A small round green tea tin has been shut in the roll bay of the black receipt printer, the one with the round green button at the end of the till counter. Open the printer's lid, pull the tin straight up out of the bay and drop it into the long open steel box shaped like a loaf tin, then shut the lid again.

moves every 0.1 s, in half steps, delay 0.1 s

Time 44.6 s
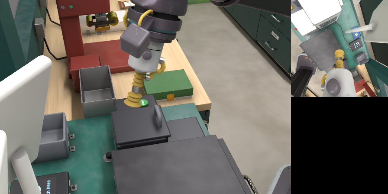C538 R494575337473592473404473505040e527540361

hold
R504510512501500504500
R510524531503502508500
R519544556506504513500
R528562577507506519500
R534574590509506523500
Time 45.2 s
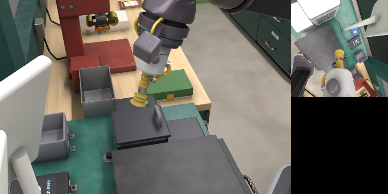C538 R496581344467591476406467506040e531544365

R535578594509506523500
R533576595509506523500
R532576593509506523500
R534576592509506525500
R535578594509508525500
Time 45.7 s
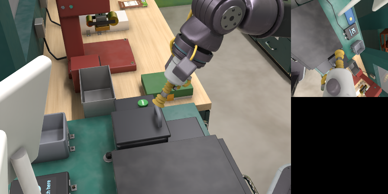C538 R505602369446583486416447508040e553569386

R533576595509508525500
R532576593509506523500
R535576594509506523500
R535576594509506523500
R532580589509508525500
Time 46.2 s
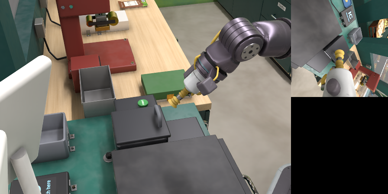C538 R513619390431573494427432508040e567586400

R529588583509508525500
R523594570509506525500
R515598551509506523500
R508596531509506521500
R502584516506506517500
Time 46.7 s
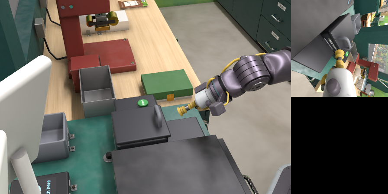C538 R518644408417555504445417505040e582616414

R501564508506504511500
R498536502503502506500
R498516500
R500506500500500502500
hold
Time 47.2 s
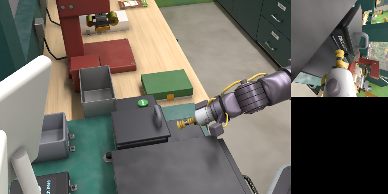C538 R518653409414550507450414504040e583625413

hold
hold
R480508503
R460514505
R450514505
R458502500
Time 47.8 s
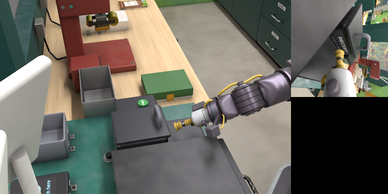C538 R515655409414550507450413504040e580626413

R473486495
R488474498
R496462499
R494454499
R484432498500496498500
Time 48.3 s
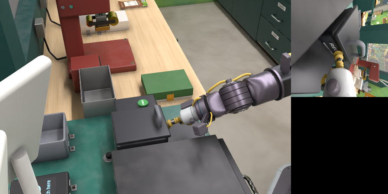C538 R509652409414550507450414504040e575624413

R473420497499496490500
R463414495500492484500
R451414492499488478500
R440426490501486476500
R432436487500484472500
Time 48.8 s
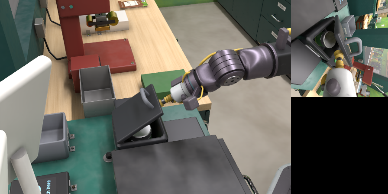C538 R501631408420560501440420501040e561601414

R427448485500482472500
R423456486500482472500
R428470487503486475500
R440484490503490477500
R473500493503494479500
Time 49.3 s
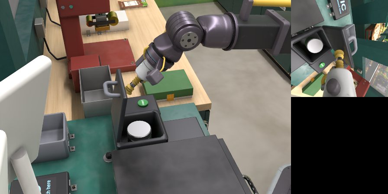C538 R485620405435575493425434492040e540588414

R500512500503496477500
R519520504504498471500
R525524505506498467500
R525526505507498465500
R527526505507496463500
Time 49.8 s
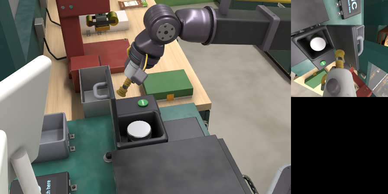C538 R484623405453588493413453487040e530585413

R527526505505496463500
R525528505505496463500
R523536505507498463500
R521546503507498465500
R516550502504498471500
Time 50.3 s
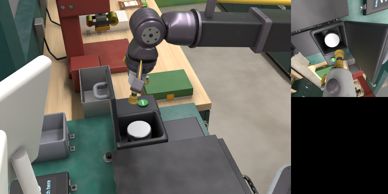C538 R490630406483598497403483482040e522586412

R510544501503500479500
R504530501502500488500
R502516500501500494500
R502506500
R502504500500500498500
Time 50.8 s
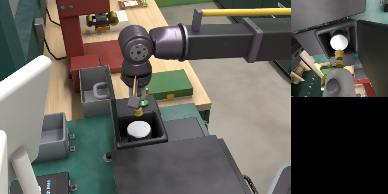C538 R492639406499600500402499481040e517593411

R500502500
hold
hold
hold
R500522500
R500542500500500500460
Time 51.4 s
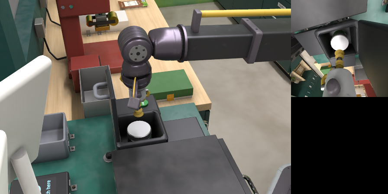C538 R492640406500600500402500481040e517594411

R500558500
R500556500
R500546500
R500530500
R500514500
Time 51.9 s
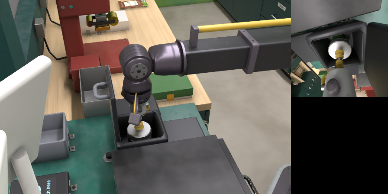C538 R492652406500600500402500481000e517605411

R500508500
R500496500
R500480500
R500452500
R500426500
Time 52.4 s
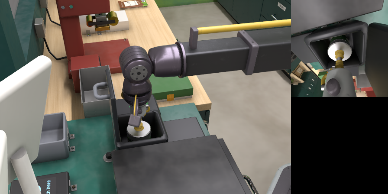C538 R492651406500600500402500481000e517604411

R500410500
R500412500
R500422500
R500440500
R500466500
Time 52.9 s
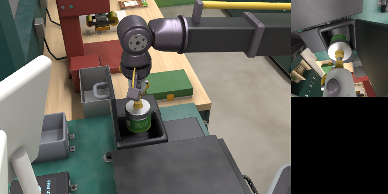C538 R492632406500600500402500481000e517587411

hold
hold
hold
R493498527
R487498556
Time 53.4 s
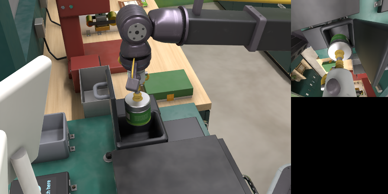C538 R492628406500600500402500481000e517583411

R480496589
R474496606
R465498618
R457504617
R448512612502500500500
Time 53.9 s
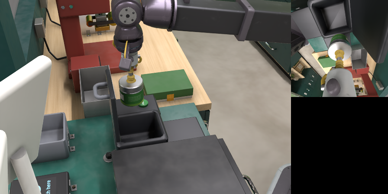C538 R487627427500600500402500481000e512583429

R442520609
R433526602
R428532594
R423534589
R424536585
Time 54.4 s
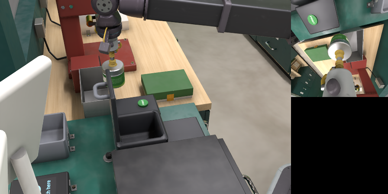C538 R472632453500600500402500481000e497587452

R435530571
R452522553
R472512532
R488504516
R495500507
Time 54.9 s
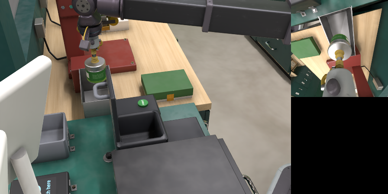C538 R458639469500600500402500481000e482593466

hold
hold
hold
R500522500
R500548500
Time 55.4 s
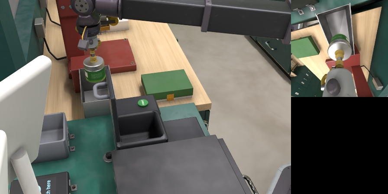C538 R458639470500600500402500481000e482593467

R500574500
R500588500
R502594500
R502592500
R500572500
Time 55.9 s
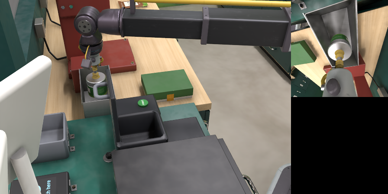C538 R458657470500600500402500481000e482609467

R500550500
R500526500
R500512500500500500530
hold
R500504500
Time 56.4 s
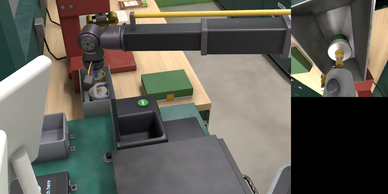C538 R458668470500600500402500481000e482619467

hold
hold
R500500500
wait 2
R501480496499500504500
R503454492497500508500
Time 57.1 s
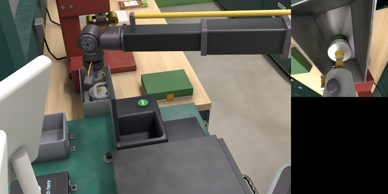C538 R458668470500600500402500481040e483618467

R504420481498500514500
R504400469496500519500
R506392453495500523500
R506396437495500527500
R506404421494500529500
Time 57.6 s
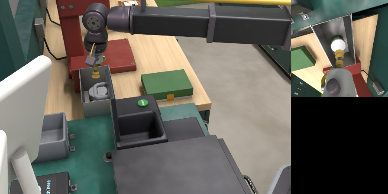C538 R459648463486599497403485482040e489603463

R502412409494500531500
R504420405494500531500
R503422403494500531500
R503424403494500531500
R505426400494500531500
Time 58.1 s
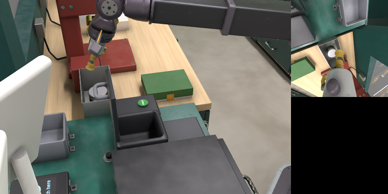C538 R459626440461592493410460483040e502587445

R516440395494500529500
R530458393495500523500
R549478415496500515500
R565490445497500508500
R584502479499500504500
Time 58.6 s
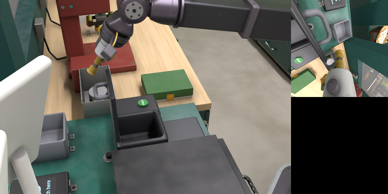C538 R468615416443582490420442485040e520580424

R594512498
R596528511
R595542518
R585558517
R575570516
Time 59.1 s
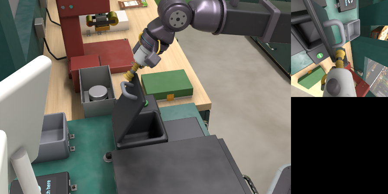C538 R489621417443581489420442485040e539585425

R560580512
R546582510
R529574506
R519564504
R508550501
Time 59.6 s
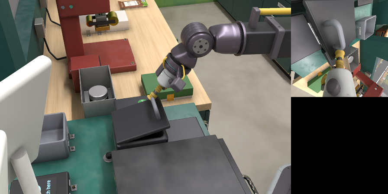C538 R501640420443581489420442485040e553601428

R504542499
R500534500
R502534500
R502526500
hold
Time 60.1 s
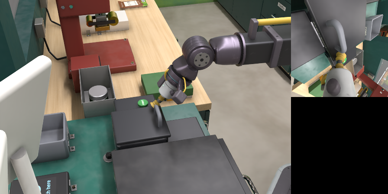C538 R502647420442581489421441485040e554609428

hold
R514494502
R527466507
R543426508
R550402510
R543406508
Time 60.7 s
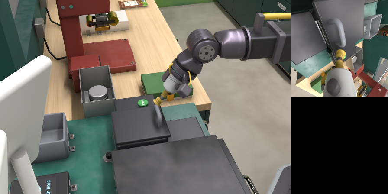C538 R506641420443582489420442485040e558603429

R531430506
R517462504
R506486501
hold
hold
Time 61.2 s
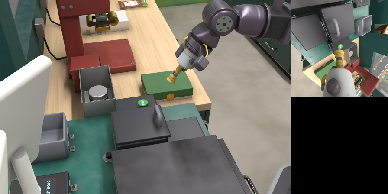C538 R513626422443581489420442485040e565591430

hold
hold
hold
hold
hold
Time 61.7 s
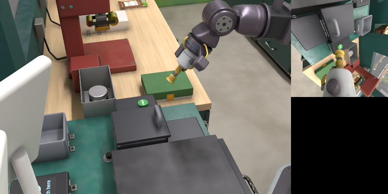C538 R513626422443581489420442485040e565591430

hold
hold
hold
hold
hold
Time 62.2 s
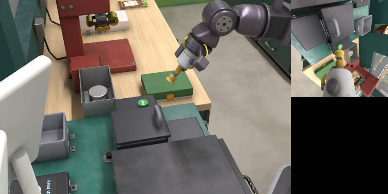C538 R513626422443581489420442485040e565591430

done
